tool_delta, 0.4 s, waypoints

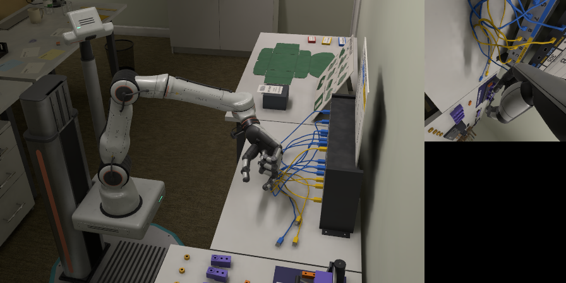R 114 996 1266, -32 32 -89, 91 35 -20, 27, tips 21 33 177, 21 100 178, 9 62 106, -14 57 94, -30 55 85. Base. Camera 1144, -2 55 83, 100 3 0

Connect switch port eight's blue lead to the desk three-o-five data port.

R497531556508527532501t500500500i500500500m500500500r500500500l500500500 B500500500
